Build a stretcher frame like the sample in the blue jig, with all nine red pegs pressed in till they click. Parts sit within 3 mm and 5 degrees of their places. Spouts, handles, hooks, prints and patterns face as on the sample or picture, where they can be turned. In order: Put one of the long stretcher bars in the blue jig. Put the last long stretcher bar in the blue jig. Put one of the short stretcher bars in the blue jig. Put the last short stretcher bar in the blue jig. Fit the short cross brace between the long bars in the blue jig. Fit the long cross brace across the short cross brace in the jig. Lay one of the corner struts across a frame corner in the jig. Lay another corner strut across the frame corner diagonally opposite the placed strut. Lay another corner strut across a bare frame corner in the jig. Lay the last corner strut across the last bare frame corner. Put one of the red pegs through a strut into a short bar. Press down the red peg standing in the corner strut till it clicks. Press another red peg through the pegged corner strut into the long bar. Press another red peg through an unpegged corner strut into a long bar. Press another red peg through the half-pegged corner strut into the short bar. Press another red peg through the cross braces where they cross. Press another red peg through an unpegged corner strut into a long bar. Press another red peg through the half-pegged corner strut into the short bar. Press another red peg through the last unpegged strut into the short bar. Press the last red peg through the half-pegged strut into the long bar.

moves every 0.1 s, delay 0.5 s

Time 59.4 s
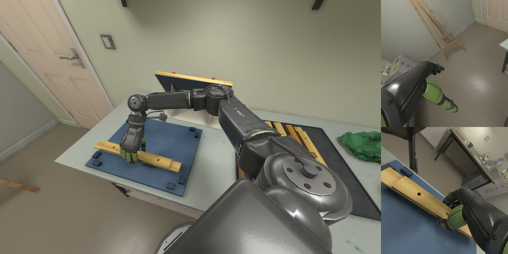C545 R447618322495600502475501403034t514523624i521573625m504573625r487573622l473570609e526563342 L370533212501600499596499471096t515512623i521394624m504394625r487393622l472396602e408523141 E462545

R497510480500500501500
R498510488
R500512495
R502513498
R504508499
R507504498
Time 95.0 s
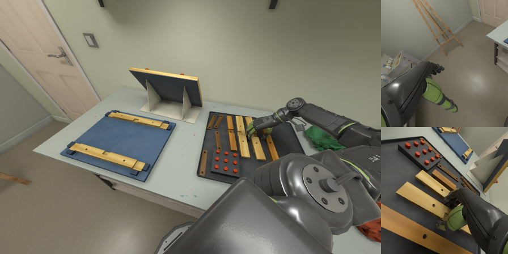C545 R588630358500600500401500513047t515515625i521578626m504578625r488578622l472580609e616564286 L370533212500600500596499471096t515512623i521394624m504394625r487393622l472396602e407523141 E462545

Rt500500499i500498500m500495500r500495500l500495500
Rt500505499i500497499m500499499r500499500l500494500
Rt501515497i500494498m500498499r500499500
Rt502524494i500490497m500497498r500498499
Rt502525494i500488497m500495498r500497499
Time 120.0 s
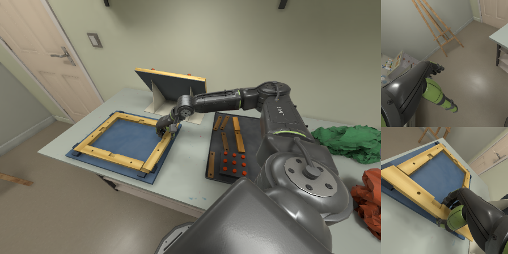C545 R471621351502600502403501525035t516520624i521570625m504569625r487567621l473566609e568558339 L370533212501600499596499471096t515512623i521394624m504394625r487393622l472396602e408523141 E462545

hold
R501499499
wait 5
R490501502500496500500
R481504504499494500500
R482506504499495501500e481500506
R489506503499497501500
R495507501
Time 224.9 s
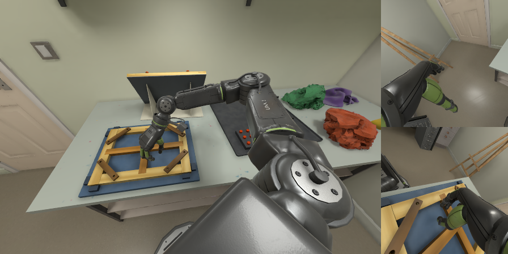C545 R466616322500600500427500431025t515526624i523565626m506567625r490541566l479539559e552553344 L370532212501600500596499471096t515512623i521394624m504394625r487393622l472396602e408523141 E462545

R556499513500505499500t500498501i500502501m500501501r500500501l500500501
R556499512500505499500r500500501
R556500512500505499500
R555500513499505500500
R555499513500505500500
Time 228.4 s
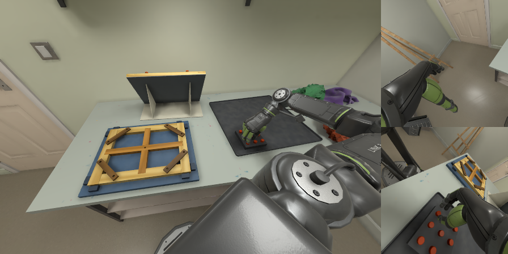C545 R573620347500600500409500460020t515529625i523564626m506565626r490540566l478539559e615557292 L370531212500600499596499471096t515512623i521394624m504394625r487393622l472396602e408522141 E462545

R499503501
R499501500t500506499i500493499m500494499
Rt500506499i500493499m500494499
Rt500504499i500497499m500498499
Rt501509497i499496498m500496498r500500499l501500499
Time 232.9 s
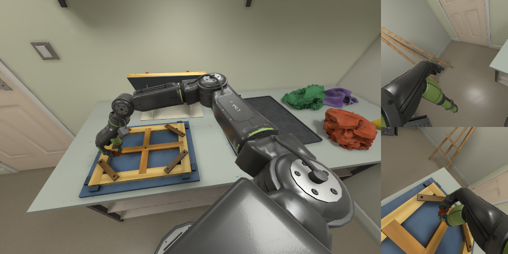C545 R421612321501600499408501460007t516536624i524557625m506558625r490543556l478542551e516553340 L370533212501600499596499471096t515512623i521394624m504394625r487393622l472396602e408523141 E462545

R496504499
R499503500
R501501500
hold
hold
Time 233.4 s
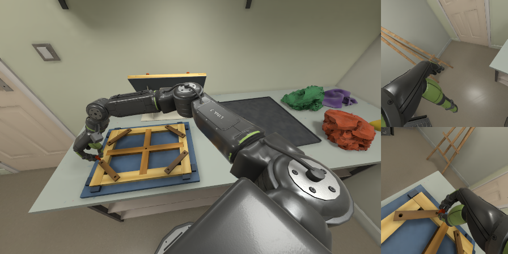C545 R404614318501600500408501460007t516536624i524558625m506558625r490543556l478542551e500556333 L370534212501600499596499472096t515512623i521394624m504394625r487393622l472396602e408524141 E462545

hold
hold
hold
R503498500
R504498499
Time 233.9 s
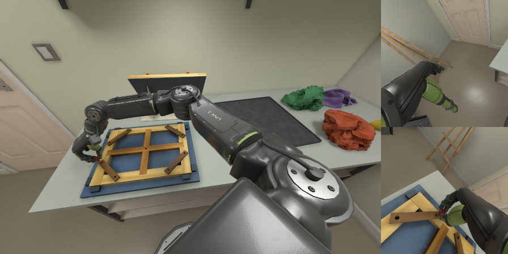C545 R402616318500600500408500460007t516536624i524558625m506558625r490543556l478542551e498558332 L370534212501600499596499471096t515512623i521394624m504394625r487393622l472396602e408524141 E462545

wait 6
R502504501t502520492i498490496m499490495
R503509501t502522491i498489496m499489495
R503512501i498488496m499488495
R502510500t502522491
R501506500m500488494
R501501500
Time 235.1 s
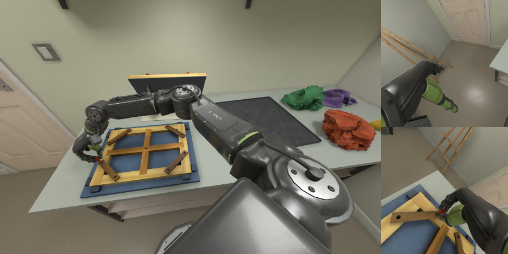C545 R403615317500600500408500460007t516536624i524558625m506558625r490543556l478542551e499557332 L370534212501600499596499471096t515512623i521394624m504394625r487393622l472396602e408524141 E462545

Rt501520492
hold
R501501500
R501503500
R501507500
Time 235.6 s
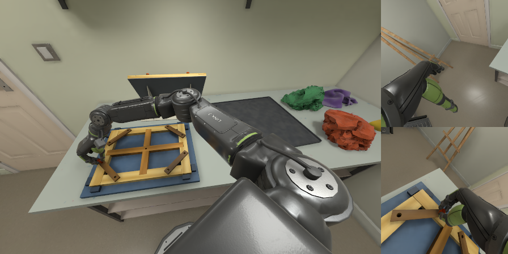C545 R403620318500600500408500460005t516537624i525556625m505558626r490543556l478542551e499560332 L370534212501600499596499471096t515512623i521394624m504394625r487393622l472396602e408524141 E462545

R501510500
R503514501
R503514501
R504516502
R504516502
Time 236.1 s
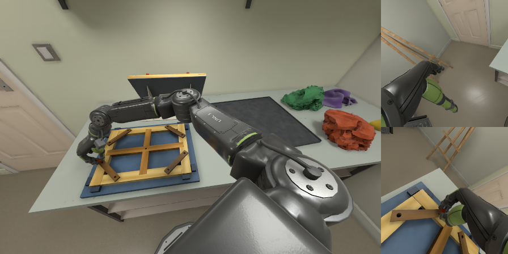C545 R403620318500600500408500460005t516537624i525556625m505558625r490543556l478542551e499561332 L370534212501600499596499471096t515512623i521394624m504394625r487393622l472396602e408524141 E462545

hold
hold
hold
R503514502
R503516502
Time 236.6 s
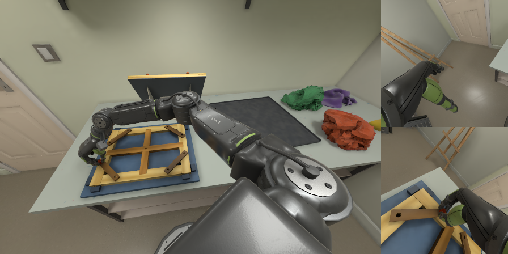C545 R402623318499600500408499460004t517538624i525556625m505558625r490543556l478542551e498563332 L370534212500600500596499471096t515512623i521394624m504394625r487393622l472396602e407524141 E462545

R503519502
R504521502e499506499
hold
hold
hold
hold
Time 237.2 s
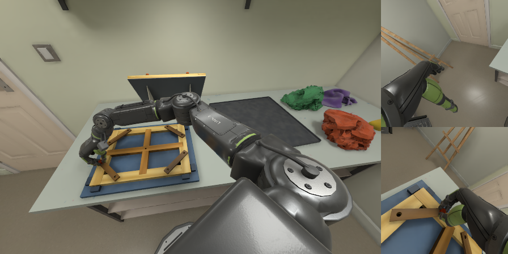C545 R402624319499600499408498460004t517537624i525556625m505557624r490543556l478542551e498563332 L370534212500600500596499471096t515512623i521394624m504394625r487393622l472396602e407524141 E462545

R503513501t500516494i497492497m500492497
R502507500t500505498i499497499m500497499
R502502500t500499500i500501500m500501500
R502498500
R502488500t500498500i500503500m500503500
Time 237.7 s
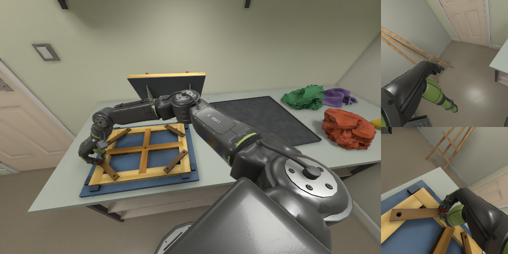C545 R402622319498600499408498461004t517537624i525556625m505557624r490543556l478542551e498562333 L370532212500600500596500471096t515512623i521394624m504394625r487393622l472396602e407523142 E462545

R500478499
R491479497
R485488494i500503500m501500500r500499502l501499502
R488495495t499499500i499503500m501501500r500499504l500499502
Rt499498500r501497505l501498505
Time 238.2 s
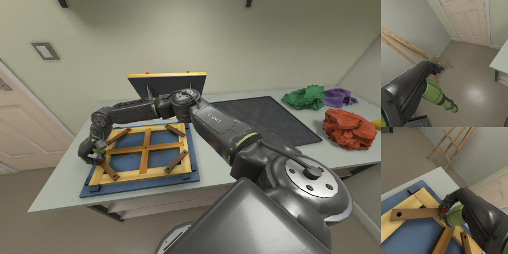C545 R404622318500600500408500460008t517535624i525558625m505559625r490543556l478542551e499561332 L370533212501600499596499471096t515512623i521394624m504394625r487393622l472396602e408523141 E462545

Rr500499506l501497504
Rt499499501m501501501l501499505
Rr500500504l500499504
R501499500l500500502
Rr500500502l500500502
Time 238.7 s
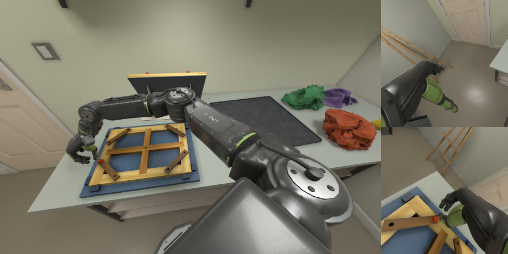C545 R398615316500600500408500460013t516533624i524561625m506561625r490542559l478541553e495558329 L370533212501600499596499471096t515512623i521394624m504394625r487393622l472396602e408523141 E462545

hold
Rr500500501
hold
hold
R502501500
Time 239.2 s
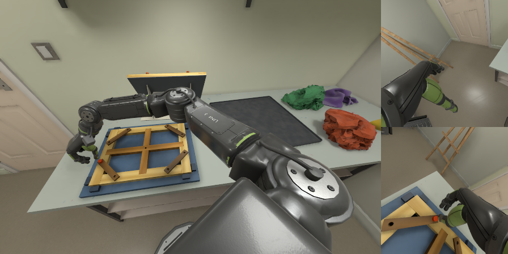C545 R398615316500600500408500460015t515532625i524562625m507562625r490540565l478539559e495558329 L370533212501600499596499471096t515512623i521394624m504394625r487393622l472396602e408523141 E462545

R502504499
R502506500e499501499
R501507501e498501498
R501507501
R502509500
R502508501
R502512501
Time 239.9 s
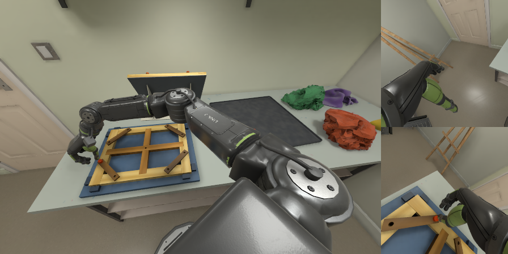C545 R399617316500600500408500460015t515532625i524562625m507562626r490540566l478539560e495559329 L370533212501600499596499471096t515512623i521394624m504394625r487393622l472396602e408523141 E462545

R502515501t499499500
R502517501
R502518501
R502517501t498499500
R501509500
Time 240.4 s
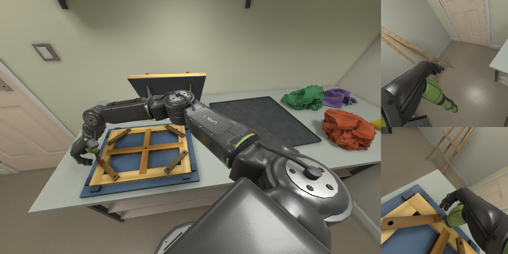C545 R398620317500600500408500460014t516533625i524562625m507562626r490540566l478539560e494560329 L370533212501600500596499471096t515512623i521394624m504394625r487393622l472396602e407524141 E462545

R500501499t498498501
R500499499
R501499500
hold
hold
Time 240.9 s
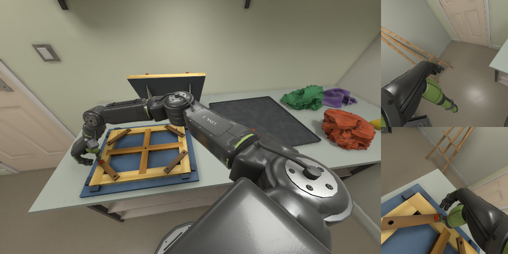C545 R398620318500600500408500461014t516533624i524562625m507562626r490540566l478539560e493561329 L370533212500600500596500471096t515512623i521394624m504394625r487393622l472396602e407524142 E462545

R501494500t499500500
R504488501t499497500i500502500m500502500
R516487504t500498500
R531491507t501499500e528488519
R545494510
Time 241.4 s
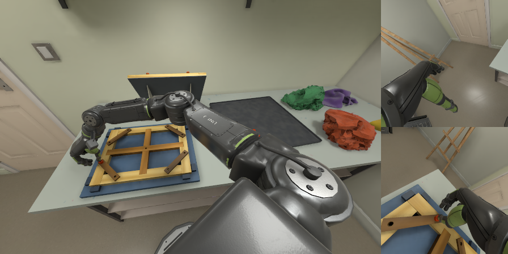C545 R398620316501600500408500460016t515531625i524562625m507562626r490540566l478539560e494560329 L370533212501600499596499471096t515512623i521394624m504394625r487393622l472396602e408524141 E462545

R552495511
R555497512
R554497512e551494516 Le500501500
R554498512e551495513
R554499512e552497507
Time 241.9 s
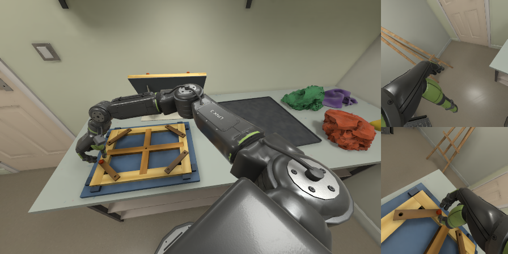C545 R407616319500600500408500460020t514529625i524564625m507564626r490540566l478539560e501557333 L370534212501600499596499471096t515512623i521394624m504394625r487393622l472396602e408524141 E462545

R555499512e552499505
R555499512e553500501
R554500512e552501498
R554500512e552502494
R555499513e552502490
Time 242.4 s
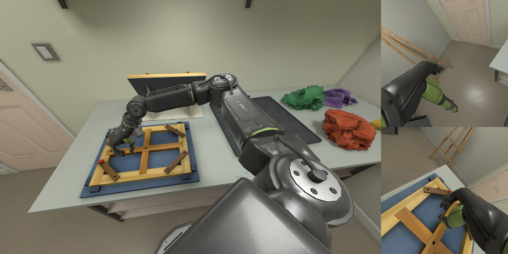C545 R435615325500600500408500460020t515529625i524564625m507564626r490540566l478539560e528554343 L370533212501600499596499471096t515512623i521394624m504394625r487393622l472396602e408524141 E462545

R555499513e551501486
R554499512e549500482
R554500512
R554500512
R554500512
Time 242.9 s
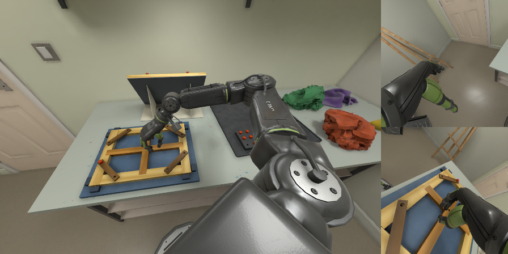C545 R464615331500600500408500460020t515529625i524564625m507564626r490540566l478539560e556554343 L370533212501600499596499471096t515512623i521394624m504394625r487393622l472396602e407524141 E462545

R554499512
R554499512
R553500512
R553500512
R553500513
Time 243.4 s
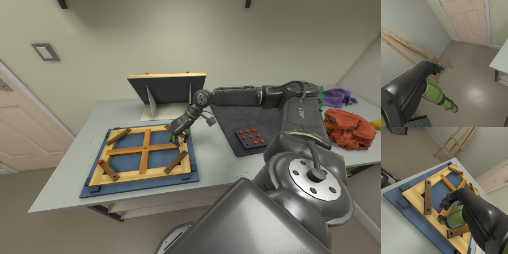C545 R493615338500600500408500460020t515529625i524564625m507564626r490540566l478539560e583555332 L370533212501600499596499471096t515512623i521394624m504394625r487393622l472396602e407524141 E462545

R553500513e519501474
R553500512e516502475
R553500512e513502478
R553502513e511501482
R552506512e508501486 Le499500500
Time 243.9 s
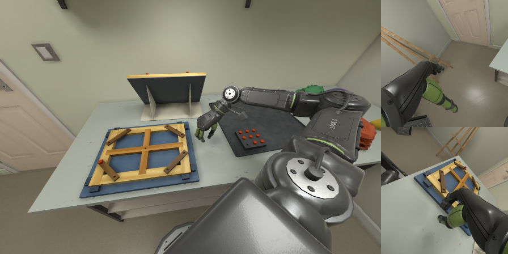C545 R521615345499600500408499460020t515529625i524564625m507564626r490540566l478539560e601554317 L370533212501600500596499471096t515512623i521394624m504394625r487393622l472396602e407524141 E462545

R547509511e504501491
R541510510
R532510508
R525507506
R518505504
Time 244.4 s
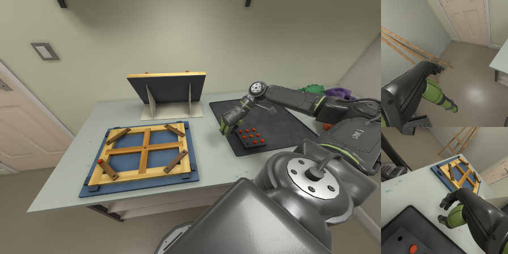C545 R550614352499600500408499460020t515529625i524564625m507564626r490540566l478539560e610554304 L370532212500600500596499471096t515512623i521394624m504394625r487393622l472396602e407523141 E462545

R512503503
R507502502
R504501501
hold
R500499501
